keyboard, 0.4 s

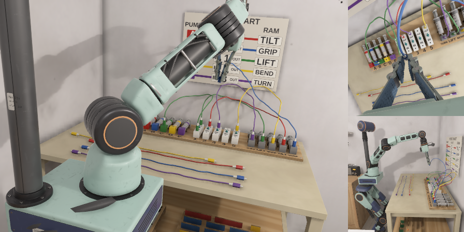R 203 194 1181, -4 96 28, 91 15 -38, 11. Camera 1295, 2 31 95, 100 -7 0

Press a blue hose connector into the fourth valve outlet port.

> d48 f54 w57 i11 q5 l10 x11
